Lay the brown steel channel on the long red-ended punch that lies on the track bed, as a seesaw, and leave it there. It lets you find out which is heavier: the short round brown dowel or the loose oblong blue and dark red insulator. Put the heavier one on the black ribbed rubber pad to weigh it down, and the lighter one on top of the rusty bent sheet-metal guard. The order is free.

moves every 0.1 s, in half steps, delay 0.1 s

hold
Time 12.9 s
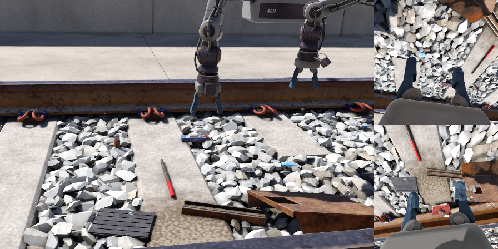C520 R518602574500600500598500518072e528488588 L603587607500600500402500482072e650502605

R500504500 L500506500
R500516500e500516500 L500516500e500516500
R500526500e500526500 L500526500e500528500
R500528500e500528500 L500526500e500528500
hold
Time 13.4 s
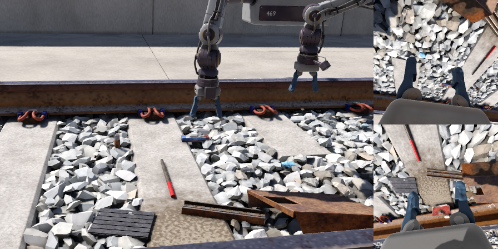C520 R518606574500600500598500518072e528492588 L603591607500600500402500482072e650506605

L500506500
hold
hold
hold
hold
B503498500
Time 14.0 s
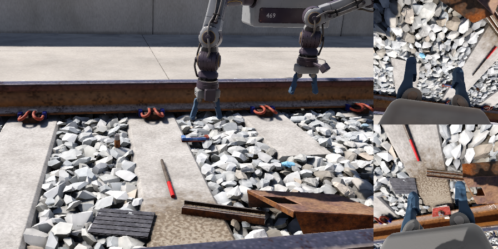C520 R518606574500600500598500518072e528493588 L603592607500600500402500482072e650506605

B512493500
B523486500
B534479501
B543474501
B549471501
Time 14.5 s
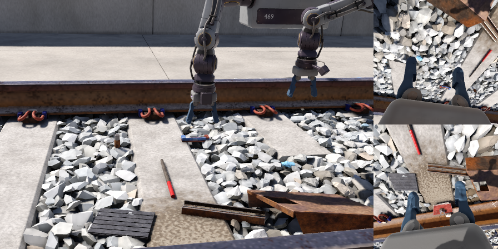C520 R513607559500600500598500518072e522493573 L597592592500600500402500482072e644506589

B552469500
B553468500
B550470501
B545473501
B538477501
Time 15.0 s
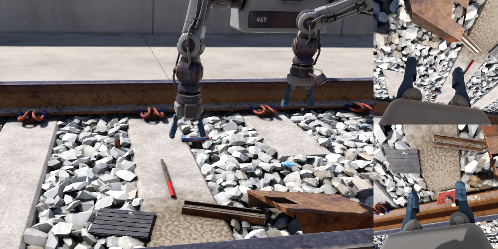C520 R502606530500600500598500518072e513493548 L587592563500600500402500482072e635506564

B528483500
B517490500
hold
hold
hold
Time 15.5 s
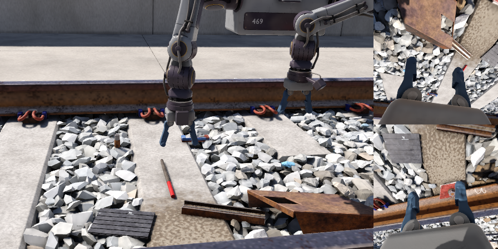C520 R498606518500600500598500518072e508493533 L583592551500600500402500482072e630506550

hold
hold
hold
L500500500
hold
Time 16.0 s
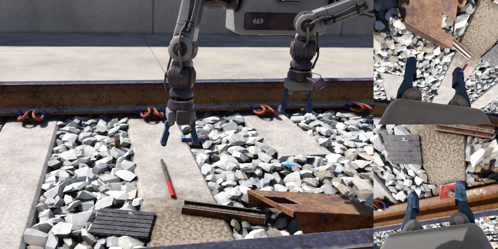C520 R498606518500600500598500518072e508493533 L583592551500600500402500482072e630506550

hold
hold
hold
hold
R508514517500488500500
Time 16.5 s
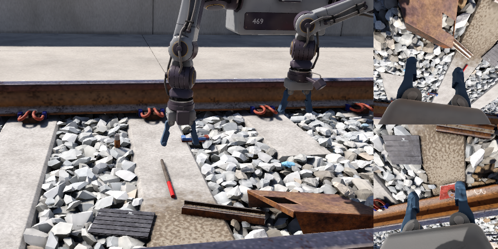C520 R498606519500600500598500518072e508493533 L583592552500600500402500482072e630506550

R517534536500474500500
R528560564500456500500
R537582582500442500500
R541598593500432500500
R542606594500428500500
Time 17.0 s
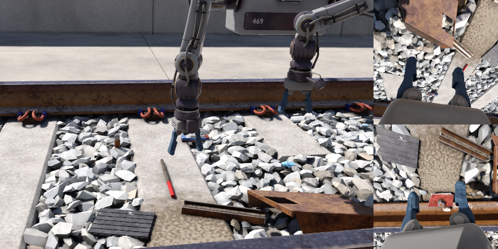C520 R504620532500600500586500551072e514505530 L583592552500600500402500482072e630506550

R540612588500426500500
R537616582500426500500
R533620572500428500500
R528622564500430500500
R522616551500436500500
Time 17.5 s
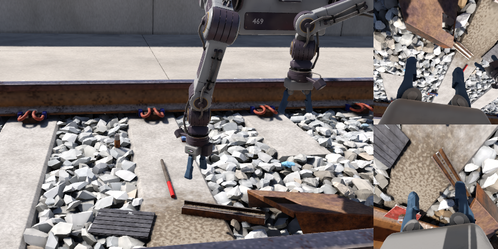C520 R512645548500600500550500587072e523528532 L583592552500600500402500482072e630506550

R517606536500446500500
R509588522500466500500
R504570510500484500500
R501548504
R499530501
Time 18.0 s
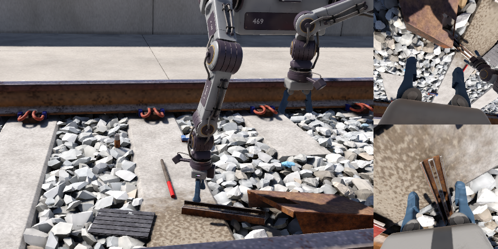C520 R515667555500600500521500598072e527552545 L583592552500600500402500482072e630506550

R499516501
hold
hold
hold
R520508495499498499500
R541518492
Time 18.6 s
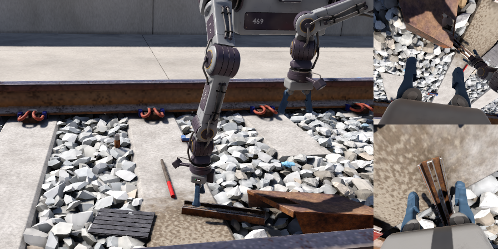C520 R515669555500600500521500598072e526554547 L583592552500600500402500482072e630506550

R561526490
R568530492
R566530492
R556528493
R546528494
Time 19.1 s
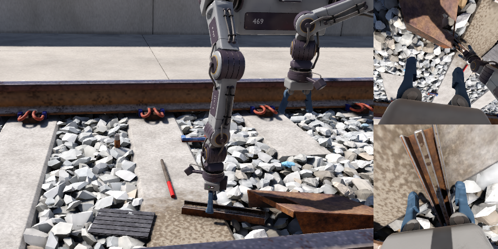C520 R527674553500600500520500598072e531558552 L583592552500600500402500482072e630506550

R537526493
R530524497
R521518497
R511512498
hold
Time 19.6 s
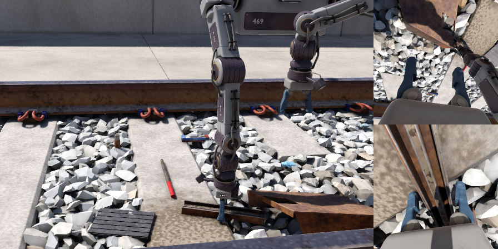C520 R535680551500600500520500598072e532564561 L583592552500600500402500482072e630506550

hold
hold
hold
R500500500500498500460
R500500500500498500460
R500500500500500500460
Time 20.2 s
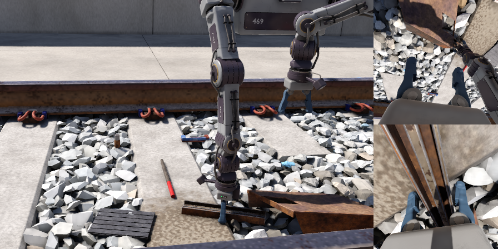C520 R535681551500600500520500598072e532565562 L583592552500600500402500482072e630506550

hold
R500500500500500500460
R500502503500500500460
R500502503500500500460
R500502500500500500490
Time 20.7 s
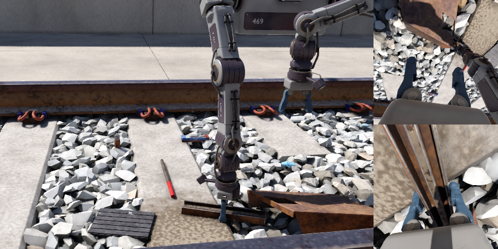C520 R535680551500600500520500598051e532565561 L583592552500600500402500482072e630506550

R499500501500500500490
R491490502500500500490
R476476506
R440466509
R404464514
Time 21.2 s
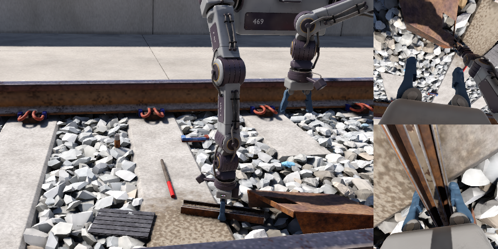C520 R533678552501600500519500598051e532562556 L583592552500600500402500482072e630506550

R379466518
R368474528
R375476544499492501500
R389476563501484501500
R415468588501480501500
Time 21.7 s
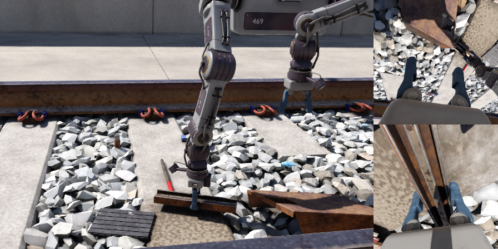C520 R508673559501600499516501599051e521559552 L583592552500600500402500482072e630506550

R438464605501478501500e481508506
R453470618500478503500
R459478624501478501500
R460488628501478501500
R459494627501476501500
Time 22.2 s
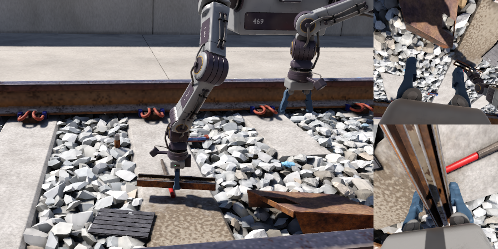C520 R496668581500600499500501600050e518562555 L583592552500600500402500482072e630506550

R459500624501476501500
R461504617500480500500
R467510600500486500500
R472514579
R482514552
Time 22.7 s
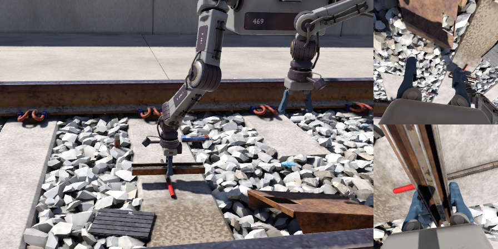C520 R487670610501600500483501598050e513572576 L583592552500600500402500482072e630506550

R489510529
R494504511
hold
hold
hold
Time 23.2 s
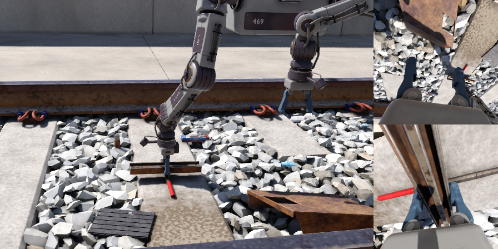C520 R486673615500600500482500598050e511573580 L583592552500600500402500482072e630506550

hold
hold
hold
R497496500
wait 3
R501508499501498501500
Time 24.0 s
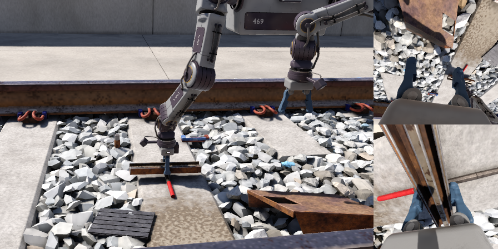C520 R486673615500600500482500598050e511573581 L583592552500600500402500482072e630506550

R504518496
R504520496
R503512497
R500504500
hold
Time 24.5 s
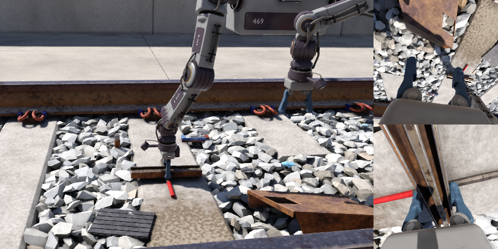C520 R487676615500600500482500598050e511573583 L583592552500600500402500482072e630506550

hold
hold
R500494500500500500500
hold
hold
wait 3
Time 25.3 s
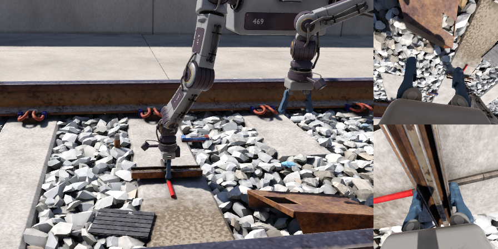C520 R487676614500600500482501598050e511574583 L583592552500600500402500482072e630506550

R496500501500500500521
hold
hold
hold
hold
hold
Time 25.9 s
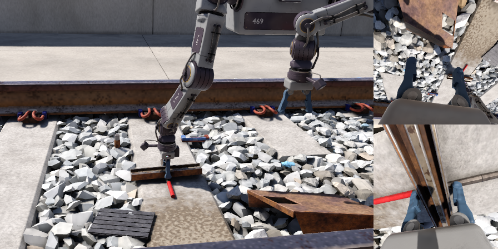C520 R486676615500600500482500598067e511573584 L583592552500600500402500482072e630506550

hold
hold
R500492500501500501500 L502508509500506500500
R500478500 L509524524500516500500
R501460501501512501500 L518548546500532500500
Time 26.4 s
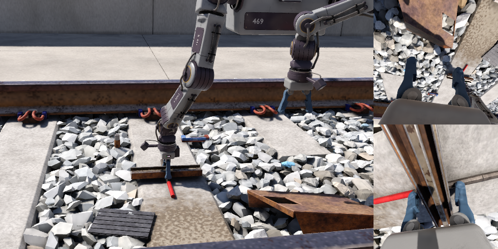C520 R486676615500600500482500598072e512573582 L583593553500600500401500484072e630507550

R504444499500532500500 L526574571500548500500
R512440495500554500500 L533594589500560500500
R522446488500568500500 L536602599500564500500
R536460483500574500500 L536602602500566500500e488580511
R551478475500576500500 L538600601500566500500e486586518
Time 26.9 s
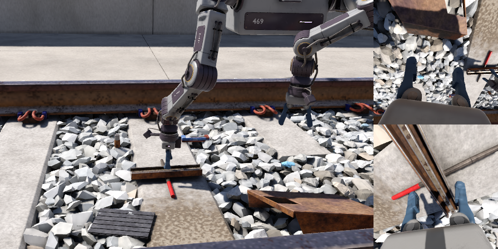C520 R488665614499600500509500600072e512570571 L589609568500600500402500519072e629517550

R559490473500576497500 L538600601500566500500
R561498472500576497500 L539602600500566500500
R558500472500576500500 L538602601501568501500e497598541
R558500472500576500500 L536600599501568501500e501598548
R559500473500576500500 L538600601500568500500e507598558
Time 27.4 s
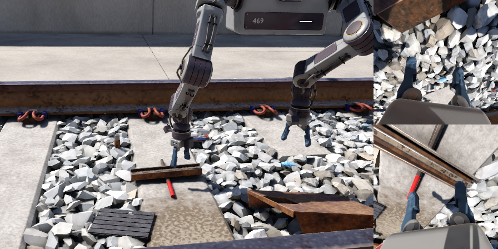C520 R500662608500600501563500578072e508565562 L597633590500600500424500565072e625537556

R559500473500574497500 L538600601500566500500e494590565
R554500476500568497500 L535594595500562500500e497582568
R545500478500558500500 L530582584500556500500e491566565
R535500482500544500500 L522564563500544500500e490548555
R525500488500530500500 L516544542500532500500e492532539
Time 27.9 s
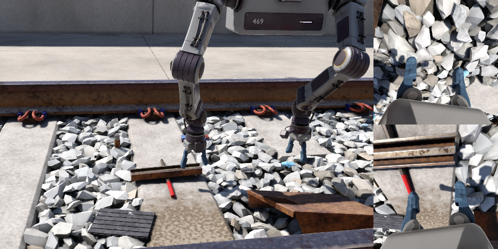C520 R513662602500600501596500530072e501561560 L606656613500600500468500595072e624559573

R515500492500518500500 L510526523500518500500e499518523
hold
hold
hold
L499500501
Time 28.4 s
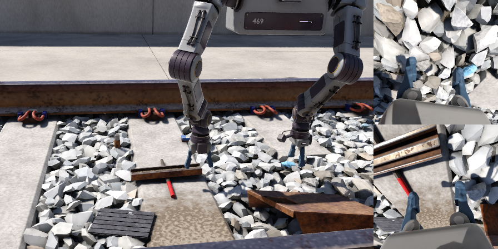C520 R516662600500600501598500519072e500561560 L608661617500600499479501598072e624562576

hold
hold
hold
R501500499
hold
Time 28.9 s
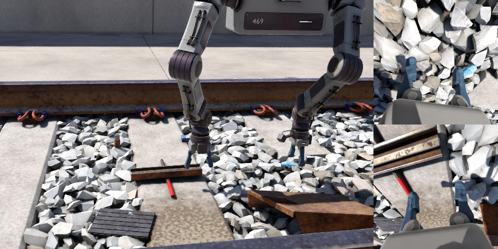C520 R516662600500600501598500519072e500561560 L608661618500600499479501598072e624562576

hold
hold
hold
hold
B498499500
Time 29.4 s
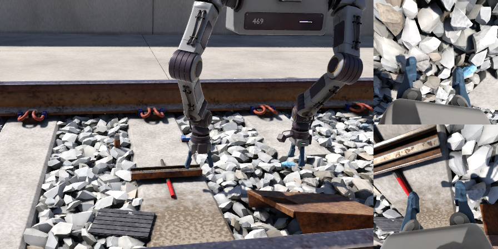C520 R516662600500600501598500519072e500561560 L608661618500600499479501598072e624562576

B492495500
B485490500
B478486500
B472481500
R494498508 B466477500
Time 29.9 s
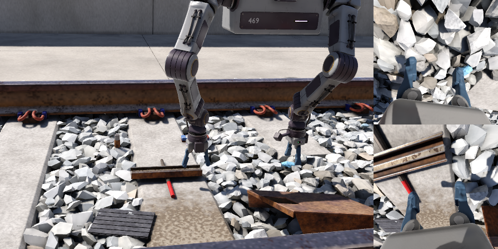C520 R510662606500600501598500519072e493561568 L603661623500600499479501598072e616562584

L497500503 B460474501
B455471501
B451468500
B448466500
B445464501
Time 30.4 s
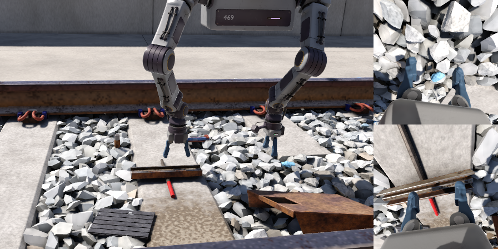C520 R493662625500600501598500519072e477561584 L585661642500600499479501598072e600562601

B443463501
B442462500
B442462500
B443463501
B445464501
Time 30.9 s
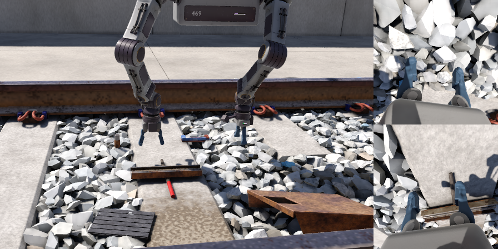C520 R466662652500600501598500519072e451561611 L558661669500600500478500598072e574562628

B447465500
B450467500
B454470501
B459473501
B464477500
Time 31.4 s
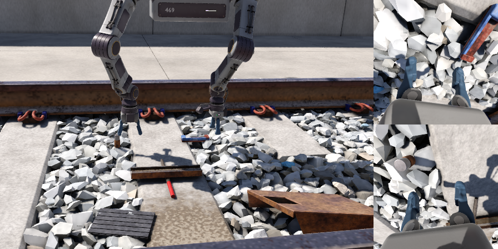C520 R442662677500600501598500520072e427561636 L534661695500600500478500598072e551562653

B470481500
B476484500
B483488500
B490493500
hold
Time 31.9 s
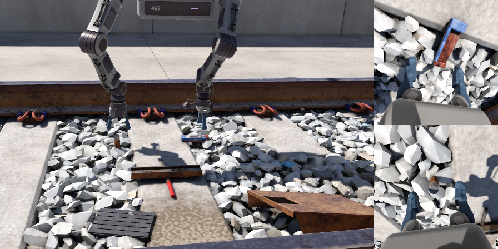C520 R429662690500600501598500520072e414561649 L521661708500600500478500598072e538562666

hold
hold
hold
hold
hold
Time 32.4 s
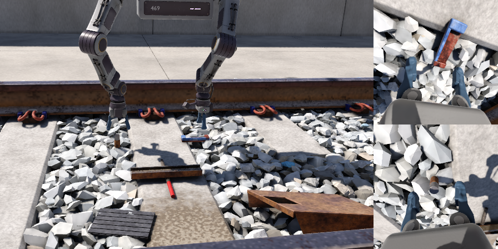C520 R430662690500600501598500520072e414561650 L522661708500600499478501598072e537562667

hold
R503510489500500500488 L494514500500504500470
R501518480 L487530501500506500500
R500524482 L477546504500510500500e487524536
R495524486 L471552507501510501500e490528546
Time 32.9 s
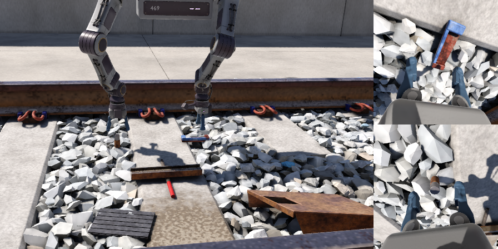C520 R429664688500600501598500520063e414561650 L520664708500600499481501598064e535564671

R498526491 L474550507501510501500e490526546
R500526494 L483542505e489520542
R503526495 L490532501e493516534
R503526495 L492526500e498512528
R500526497 L494522500e500512527
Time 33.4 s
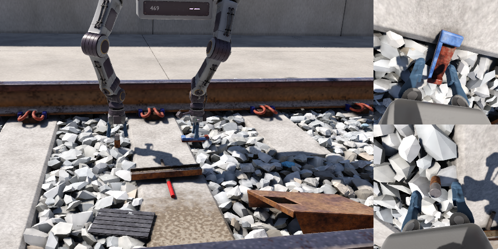C520 R429669687500600501598500520060e416563652 L515674710500600500486500599042e534568679

R499524499 L496522501e501512526
R499522501 L499520501e500510524
R500518500 L499516501
hold
hold
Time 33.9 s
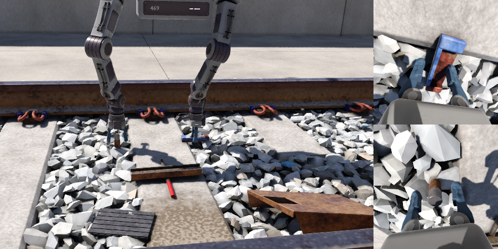C520 R429674686500600501598500520060e418566656 L514678710500600500486500599042e534571684

hold
L500506500499500499500
hold
hold
R499500501499500501460 L500504497497500500460
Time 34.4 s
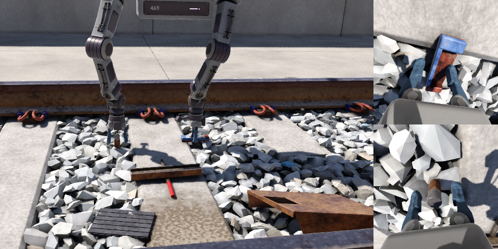C520 R429675686500600501598500520060e418566656 L514678710500600501486499599042e534571684

R499500501500500500460 L500506494497500500460
R500500500500500500460 L502506493497500500460
L501506489497500500462
R500500492499500499460
R500500492499500499460 L502506485
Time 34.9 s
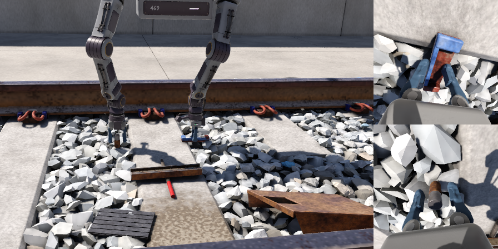C520 R429675687500600501598500520042e419566656 L514678710500600502486498599023e534570684

R497500497500500500463
hold
hold
hold
hold
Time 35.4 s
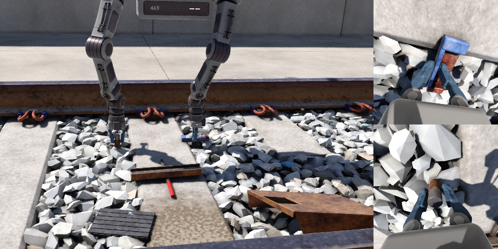C520 R429675686500600500598500520024e418566656 L514679709500600501486499599007e534571684

R500498500 L500500500
R500490500 L500478500
R500480500 L500456500499492499500
R500462500 L499446499500468500500
R501446499 L500448497500440500500
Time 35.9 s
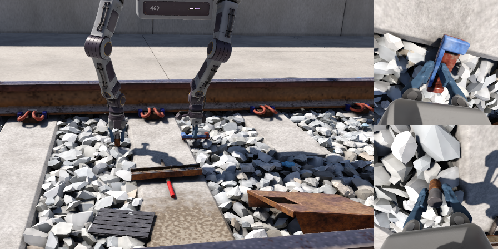C520 R429672686500600500598500520023e417565654 L514673709500600500479500598007e536568678

R504430499 L500454497500422500500e559494482
R514422504 L499456499500414500500e566498492
R533430513 L496458496500412500500e565500501
R554446518 L492458494499412499500e560500507
R570464524 L485460489499412499500e553502517
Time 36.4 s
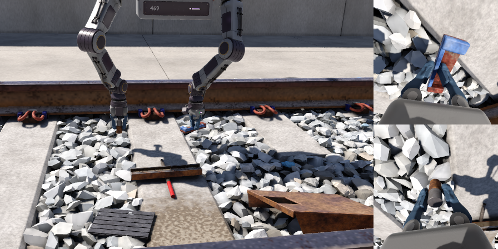C520 R434657687500600500598500520023e414558646 L514663708500600500425500566007e549568676

R575478524 L481466485499412499500e547504525
R570486524497500500500 L475474482499412501500e537508532
R560492519 L470480479499414501500e528510537
R547494517 L468486480499422501500
R538498512 L473492482500434500500
